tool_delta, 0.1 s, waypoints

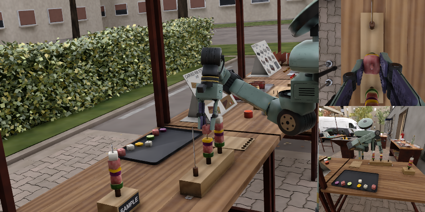R 136 413 1310, -15 96 -25, -86 0 51, 27. Base. Camera 1437, -2 24 97, 100 9 0

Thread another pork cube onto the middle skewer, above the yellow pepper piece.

R494500519500499501517 B500500500
